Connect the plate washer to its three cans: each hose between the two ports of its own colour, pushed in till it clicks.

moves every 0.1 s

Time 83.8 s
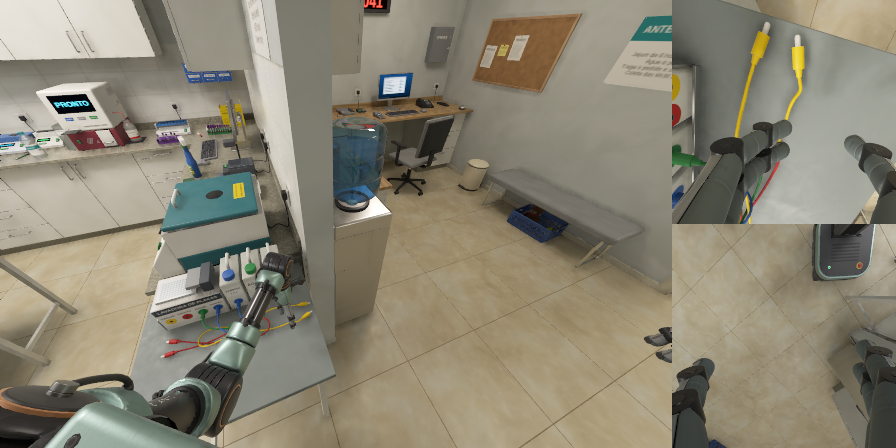C540 R640589278500600500403500525126t500425646i512574647m488574647e638550201 L454687350494600496554500416042t500561644i512502645m488501645e440631275 E515540

Lt500501500i500476501m500476501
Lt500503498
Lt500503498m500467507
Lt500485499i500484501
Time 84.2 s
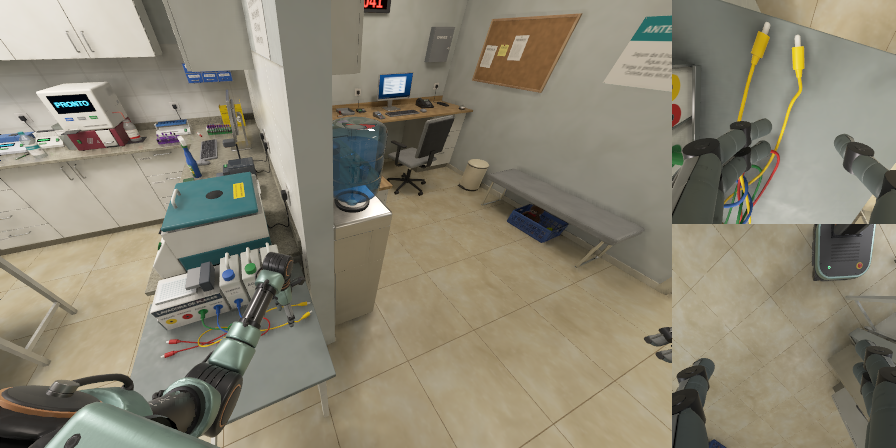C540 R640589278500600500403500525126t500425646i512574647m488574647e638550201 L454687350494600496554500416058t500553644i512478648m488478647e440631275 E515540

Lt500482501
Lt500486501
Lt500488501
Lt500489501
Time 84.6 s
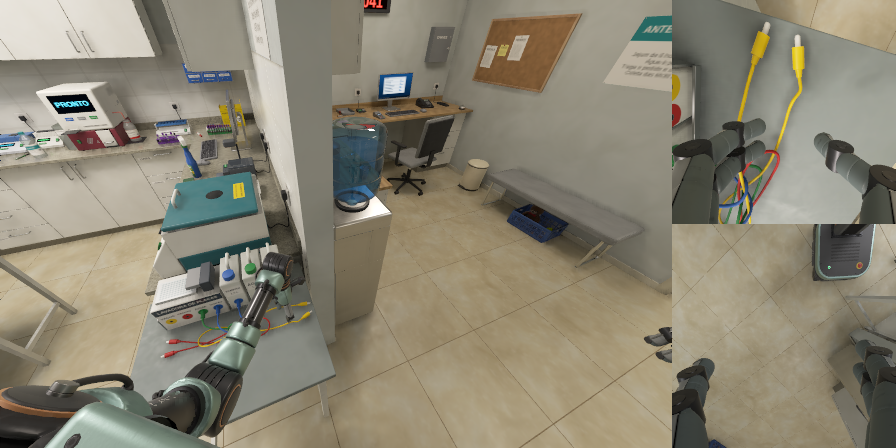C540 R640589278500600500403500525126t500425646i512574647m488574647e638550201 L454687350494600496554500416043t500535645i512475647m488475647e440631275 E515540

Lt500489500
Lt500490498i500509497m500509497
Lt500499500i500502500m500503499
L499500501500506500500t500497501i500502500m500502500
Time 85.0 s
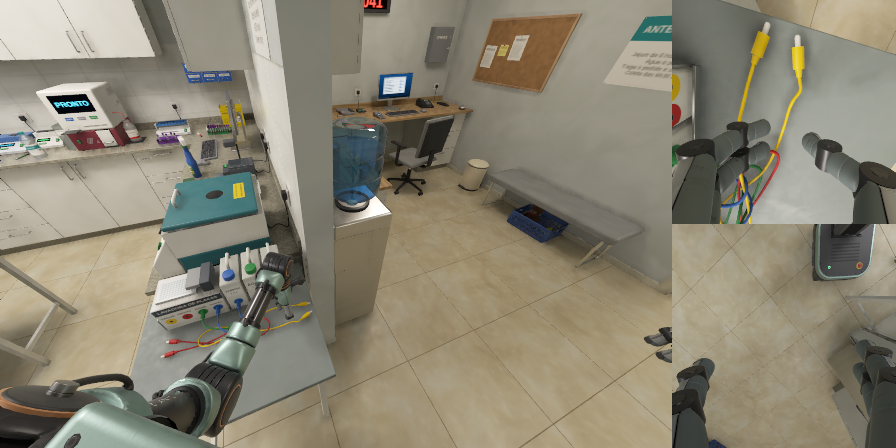C540 R640589278500600500403500525126t500425646i512574647m488574647e638550201 L454687350494600496554500416029t500526644i512479646m488480646e440631275 E515540

L500500502500513500500
L502499504500526499500t500496501
L504499505501537499500t500494498i500505499m500505499
L504499507501544499500t500498500i500500501m500501500
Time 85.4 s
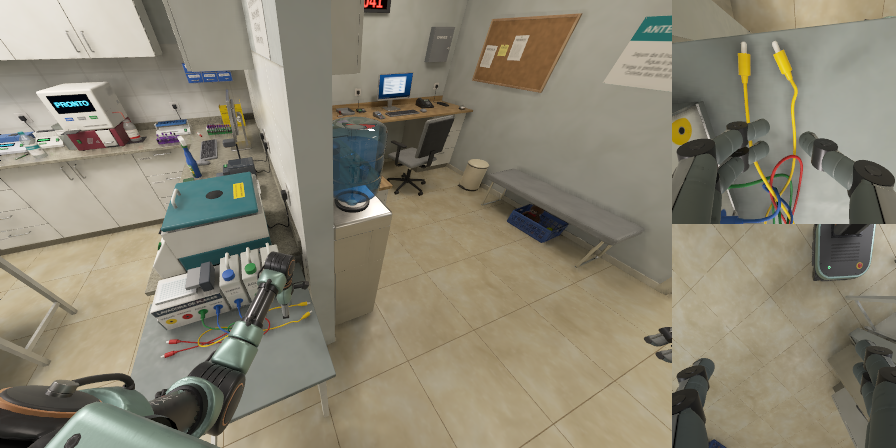C540 R640589278500600500403500525126t500425646i512574647m488574647e638550201 L456687353493600499513500401024t500522645i512480646m488480646e441631276 E515540

L504499507500547499500
L504499507500548500500i500498501m500498501
L504499507501548500500i500499500m500498500
L504499508500549499500m500499500
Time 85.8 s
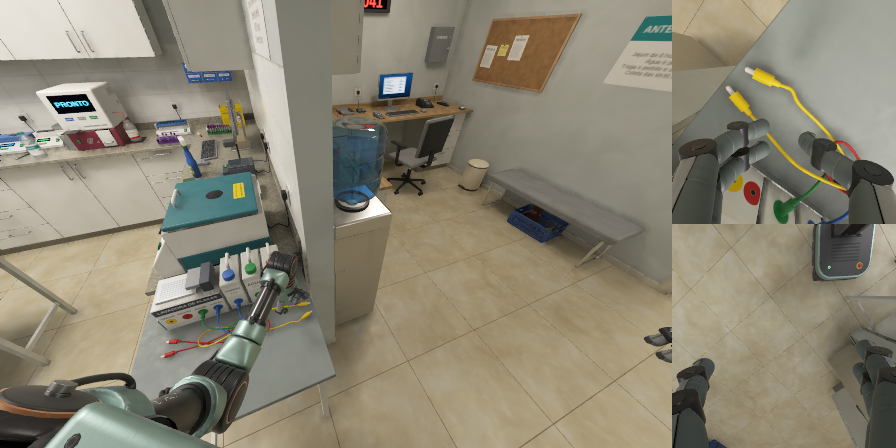C540 R640589278500600500403500525126t500425646i512574647m488574647e638550201 L458687356494600503447500415026t500522646i512479647m488479647e442631276 E515540

L504499508500548499500
L504500508500549499500
L504500507500548500500
L503499507500547500500
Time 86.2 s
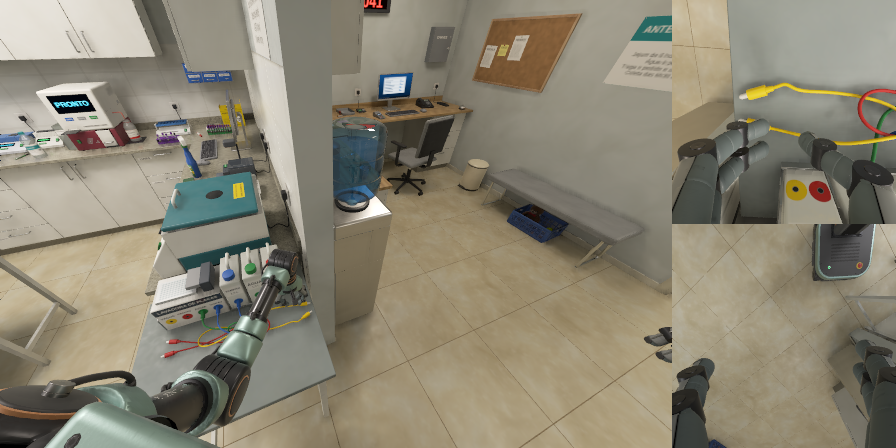C540 R640589278500600500403500525126t500425646i512574647m488574647e638550201 L460687360498600505404500471026t500522646i512479647m488479647e443630279 E515540

L504499508500548500500
L504499508500548500500
L504499508499549500500
L504499508499548500500
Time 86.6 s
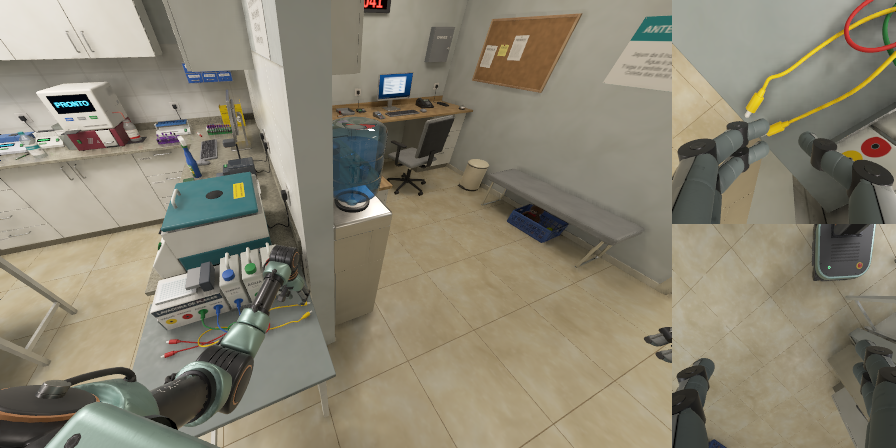C540 R640589278500600500403500525126t500425646i512574647m488574647e638550201 L462687363502600504408500539026t500522646i512478647m488479647e444628282 E515540

L503499508500548500500
L504499507500548499500
L504499507500548500500
L503500506500542500500
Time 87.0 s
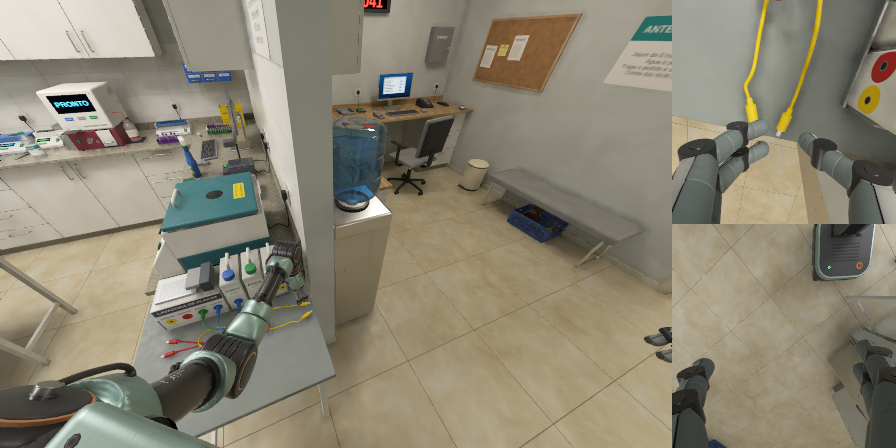C540 R640589278500600500403500525126t500425646i512574647m488574647e638550201 L464687367504600502455500589026t500522646i512478647m488479647e445625287 E515540

L503502506500536500500
L501505503500522500500
L500507501501511500500
L499506499
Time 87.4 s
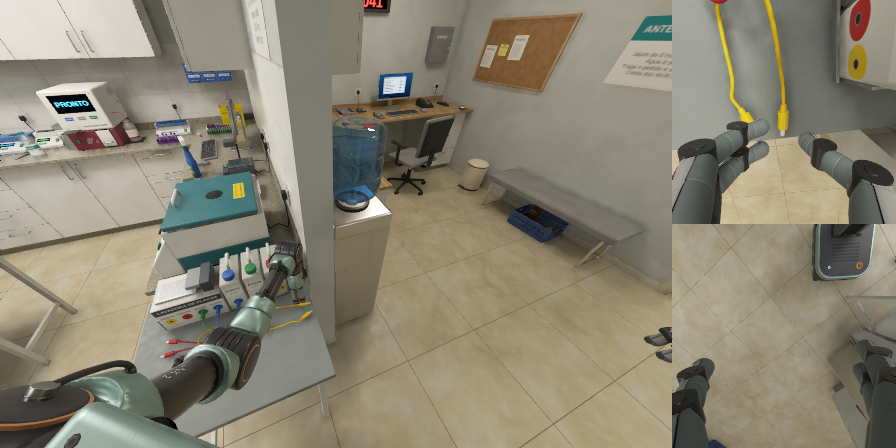C540 R640589278500600500403500525126t500425646i512574647m488574647e638550201 L465690368504600501482500598026t500522646i512478647m488479647e447624290 E515540

hold
hold
hold
L500510499500499500500t500498500i500502500m500501500
L500521499499499501500t500494498i500505499m500504499
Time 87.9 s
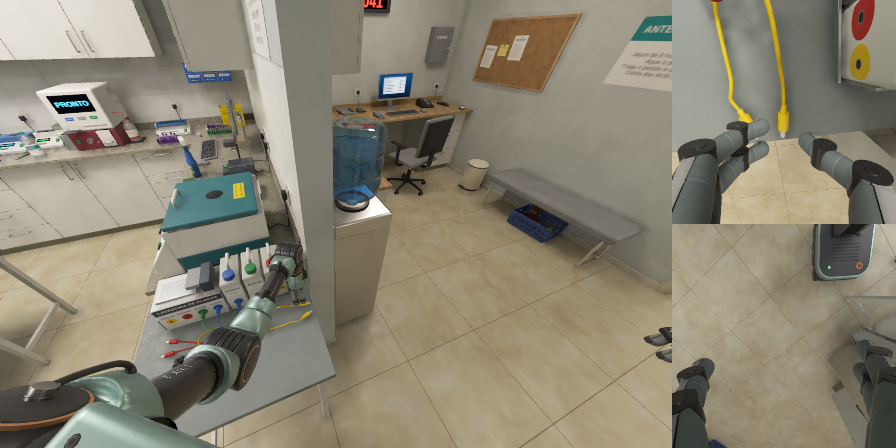C540 R640589278500600500403500525126t500425646i512574647m488574647e638550201 L465692368504600501481500598026t500522646i512479647m488479647e447624290 E515540

L499526499499499501500t500497499i500503499m500502499
L499524500t500500501i500501500m500501500
L499520499t500502501
L499515499
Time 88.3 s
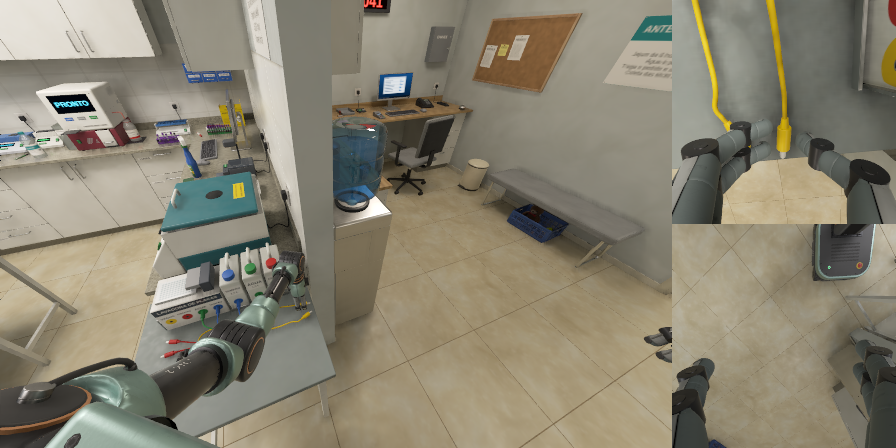C540 R640589278500600500403500525126t500425646i512574647m488574647e638550201 L465702368503600500480501598022t500520646i512481646m488481646e449621293 E515540

L498510499i500499500
L498508499
L499504499
hold
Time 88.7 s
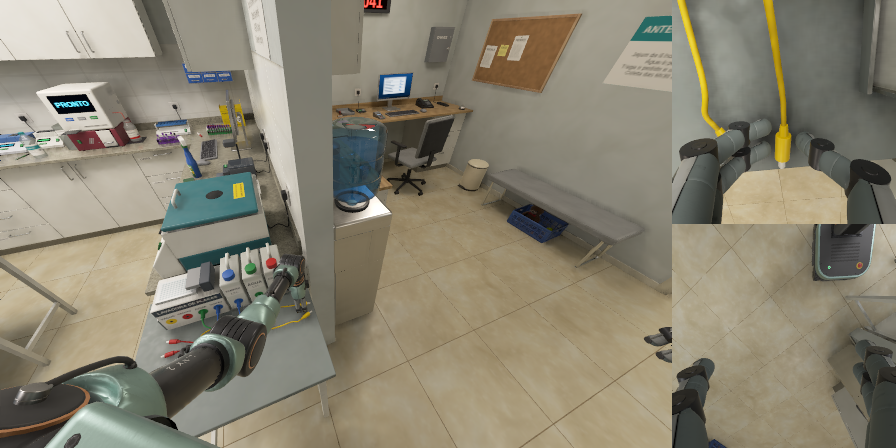C540 R640589278500600500403500525126t500425646i512574647m488574647e638550201 L465706369503600500480500598022t500520645i512480646m488480646e449620295 E515540

L499502499500499500500
hold
L499502498500500500500t500502501i500500501
L499502498
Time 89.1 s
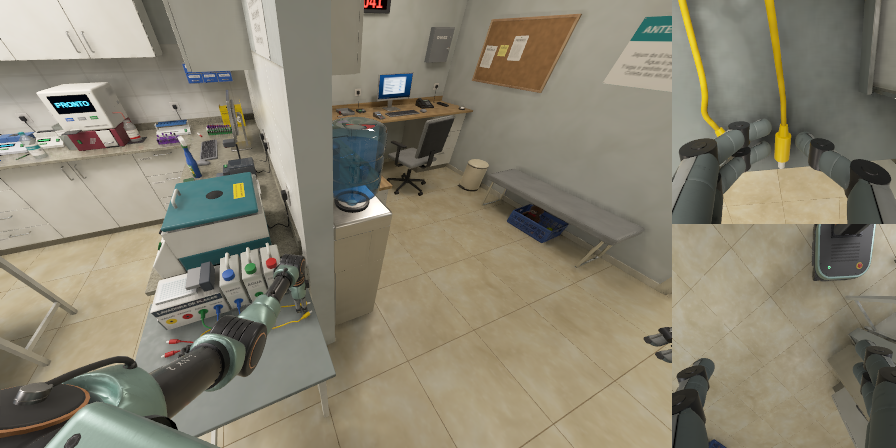C540 R640589278500600500403500525126t500425646i512574647m488574647e638550201 L465706369502600501480500598022t500520645i512481646m488480646e449620295 E515540

hold
hold
L499505499
L499507499t500497500i500504500m500504500
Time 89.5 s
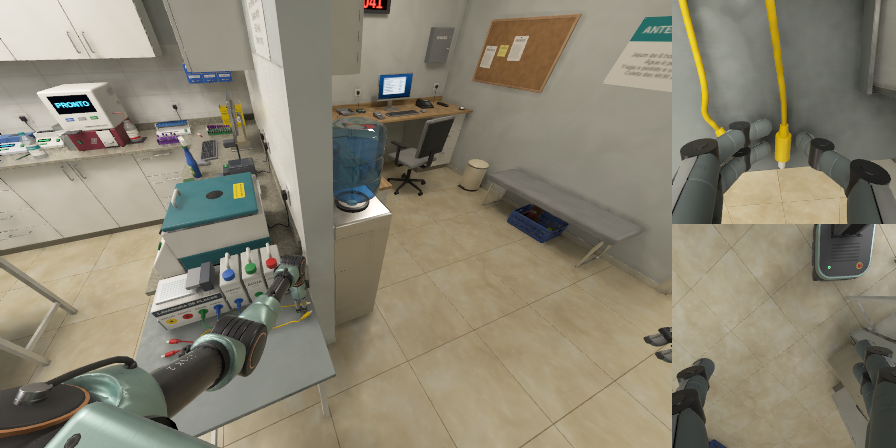C540 R640589278500600500403500525126t500425646i512574647m488574647e637550201 L465706369502600501480500598022t500519645i512481646m488480646e450620295 E515540

Lt500496500
Lt500496500m500505500
Lt500496500i500504500m500505500
Lt500496500i500504500
